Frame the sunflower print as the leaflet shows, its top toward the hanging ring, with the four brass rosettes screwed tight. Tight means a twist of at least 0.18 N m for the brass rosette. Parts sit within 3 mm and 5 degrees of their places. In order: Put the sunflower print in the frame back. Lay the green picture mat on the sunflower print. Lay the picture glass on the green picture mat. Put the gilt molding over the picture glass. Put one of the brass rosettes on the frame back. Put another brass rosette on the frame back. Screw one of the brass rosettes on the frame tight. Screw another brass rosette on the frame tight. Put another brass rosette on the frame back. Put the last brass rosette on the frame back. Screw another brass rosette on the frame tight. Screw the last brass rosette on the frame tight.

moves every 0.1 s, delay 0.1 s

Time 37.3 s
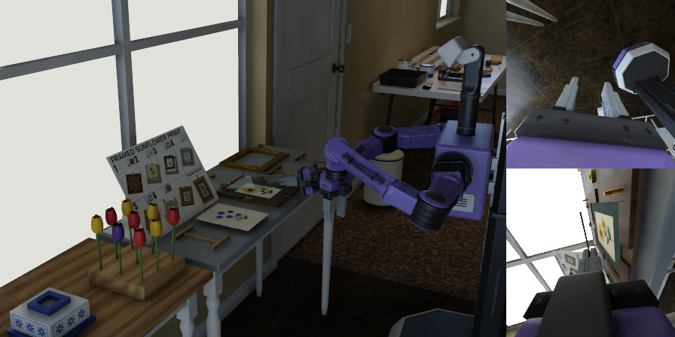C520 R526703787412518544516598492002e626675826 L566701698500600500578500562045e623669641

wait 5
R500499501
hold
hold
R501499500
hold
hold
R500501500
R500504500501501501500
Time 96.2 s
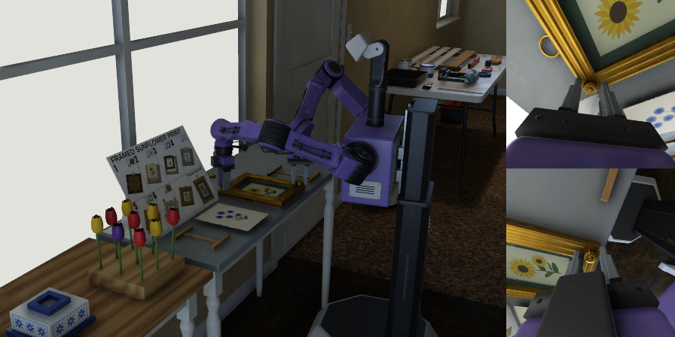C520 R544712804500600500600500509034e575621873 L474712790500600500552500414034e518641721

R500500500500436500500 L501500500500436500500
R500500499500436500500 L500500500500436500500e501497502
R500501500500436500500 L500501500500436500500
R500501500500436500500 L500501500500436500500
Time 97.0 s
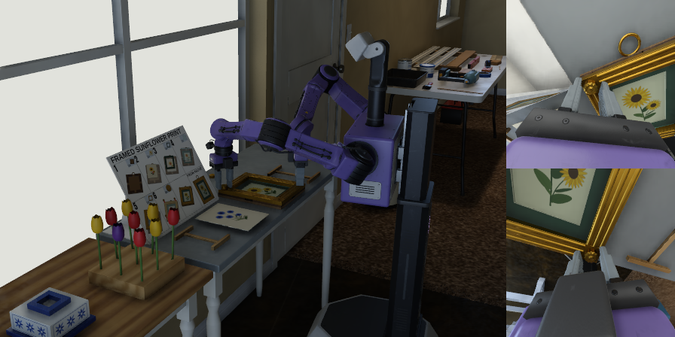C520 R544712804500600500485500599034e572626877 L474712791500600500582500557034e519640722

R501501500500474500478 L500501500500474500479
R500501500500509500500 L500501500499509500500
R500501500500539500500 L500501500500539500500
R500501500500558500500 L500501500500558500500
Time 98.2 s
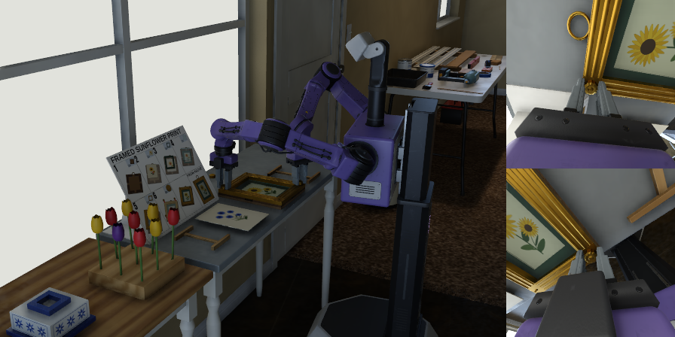C520 R544712804500600500591500541024e574622874 L474712791500600499577500436024e518640722

R500501500501564500500e504491492 L500501500500564499500
R500501500501564500500 L501501500500564499500
R500501500501562500500 L501501500500562499500
R500501500500547500500 L501501500500547500500
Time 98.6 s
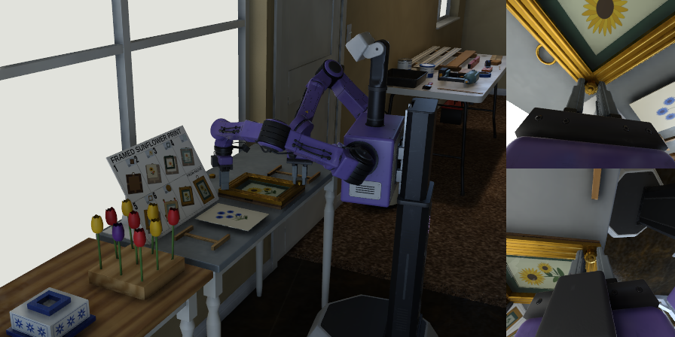C520 R544712804500600500596500471024e575620872 L474712791500600500516500401024e518641722

R500501500500526500510 L501501500500526500510
R500501500500491500500e500499499 L501501500500491500500
R500501500500462500500 L500501500500461500500
R500500500500442500500 L499500500500442500500
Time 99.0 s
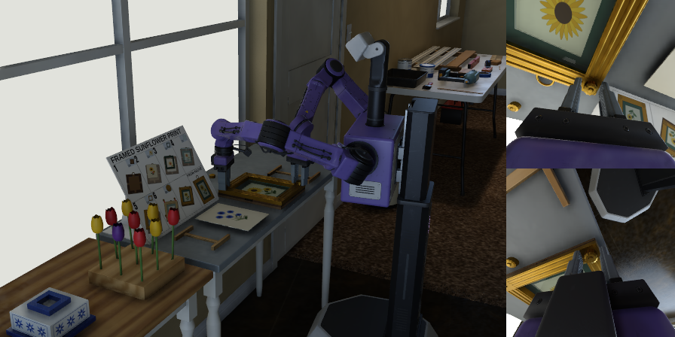C520 R544712804500600500578500438034e576619871 L474712791500600500478500402034e518641721

R500500500500437500500 L500500500500437500500
R500500500500436500500e496508506 L500499500500436500500
R500500500500436500500 L500500500500436500500e501498501
R500500500500436500500 L500500500500436500500
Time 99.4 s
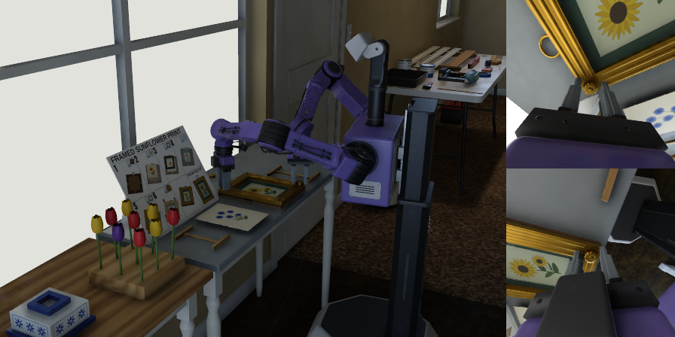C520 R544712804500600500598500519034e574622874 L474712791500600500560500420034e518640722

R500500500500436500500 L500500500500436500500
R500500500500436499500 L500500500500436500500
R500501500500436499500e497505503 L500500500500436500500
R500501500500436500500 L500501500500436501500
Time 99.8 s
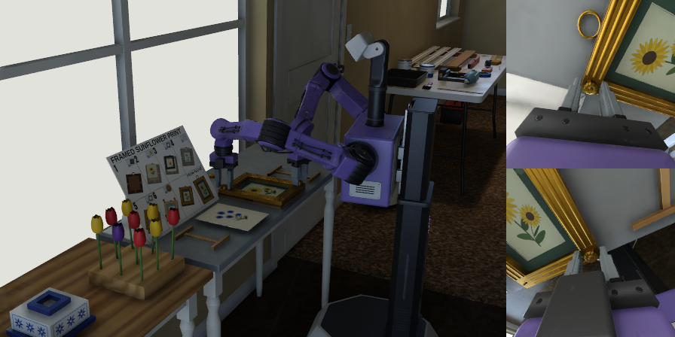C520 R544712804500600500562500579034e573624875 L474712791500600500598499479034e518640722

R500501500500436500500 L500501500500436501500
R500500500500436500500 L500501500500436500500
R500500500500439500500 L500500500500439500500
R500501500500453500500 L500501500500453500500
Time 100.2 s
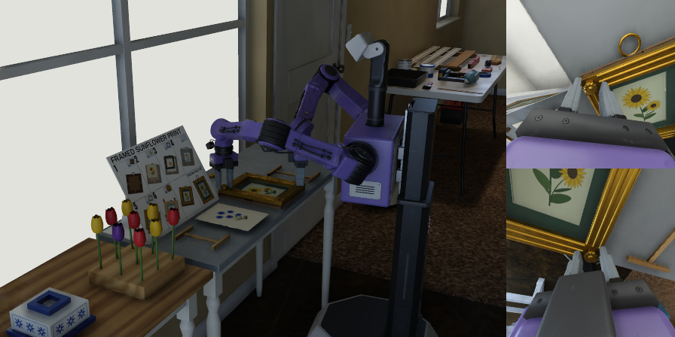C520 R544712804500600500485500599034e572626877 L474712791500600500582500557034e518640722

R501501500500470500500 L501501500500470500500
R500500500500486500500 L501501500500486500500
R500500500
L500500500
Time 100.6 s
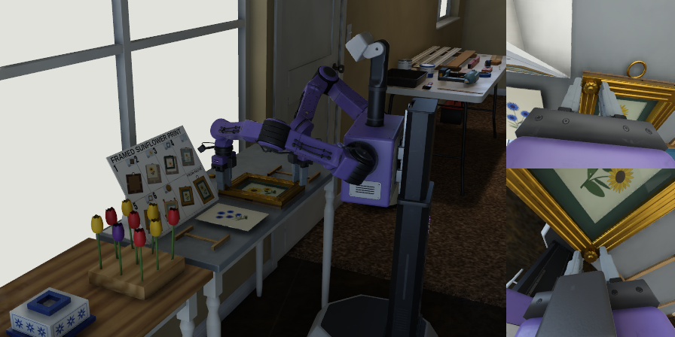C520 R544712804500600500443500582034e571628878 L474712791500600500548500587034e518640722

hold
hold
R500501500500523500478e502495496 L500501500500523500478
R500501500500545500500 L500501500500546500500
R500501500500561500500 L500501500500561500500
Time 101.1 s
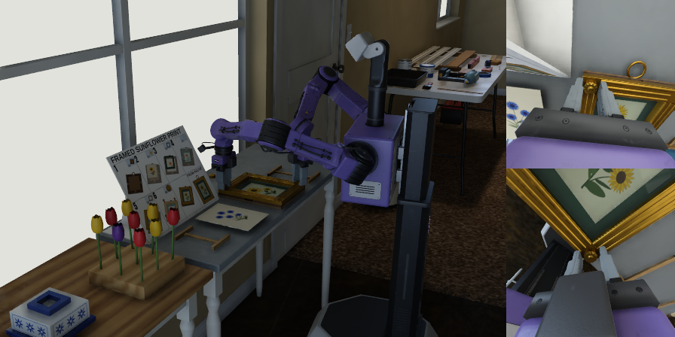C520 R544712804500600500448500585024e572627877 L474712791500600500554500584024e518640722

R500501500500564500500 L500501500500563500500
R500501500500564500500 L500501500500564500500
R500501500500564500500e503494495 L500501500500564500500
R500501500500564500500 L500501500500564500500
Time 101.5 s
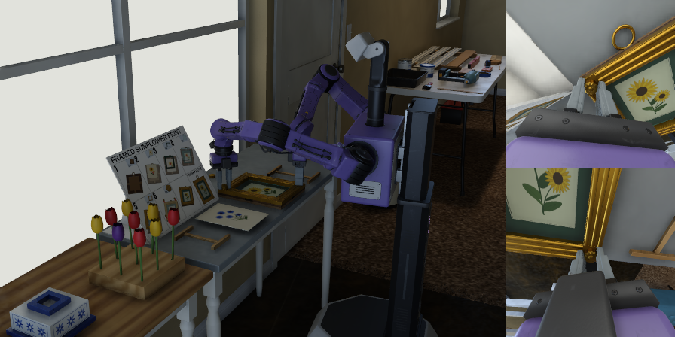C520 R544712804500600500533500594024e573625876 L474712791500600500599500511024e518640722

R500501500500564500500 L500501500500564500500
R500501500500564500500e503493494 L500501500500564500500
R500501500500564500500 L501501500500564500500
R500501500500564500500 L501501500500564500500
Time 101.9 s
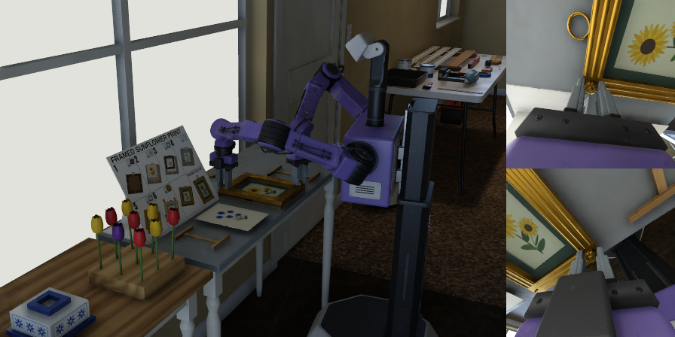C520 R544712804500600500587500550024e574623875 L474712791500600500583500444024e518641721

R500501500500564500500e504492493 L501501500500564500500
R500501500500564500500 L501501500500564499500
R500501500500561500500 L501501500500562499500
R500501500500547500500 L501501500500547499500
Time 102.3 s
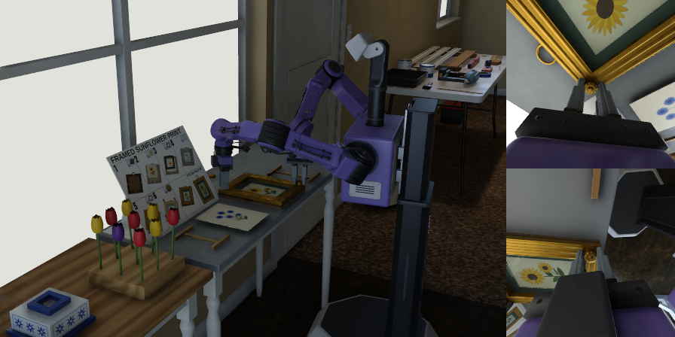C520 R544712804500600500592500461024e576619872 L474712791500600500506500400024e518641721

R500501500500526500510 L501501500500526500510
R500501500500492500500 L501501500500491500500
R500501500500461500500e498504502 L500501500500461500500
R500500500500442500500 L500500500500442500500e501497502
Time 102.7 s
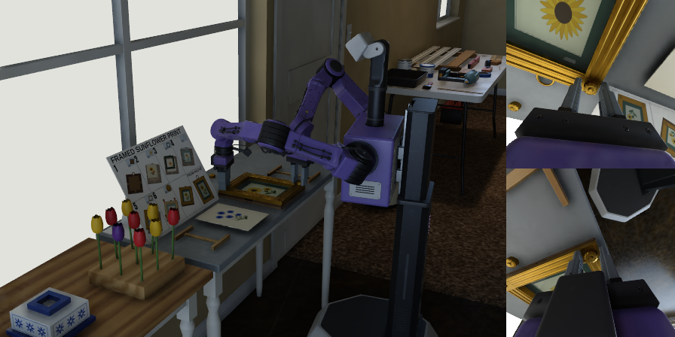C520 R544712804500600500578500438034e576619872 L474712791500600500478500402034e518641721

R500500500500437500500 L500500500500437500500
R500500500500436500500 L500499500500436500500
R500500500500436500500 L500500500500436500500
R500500500500436500500 L500500500500436500500
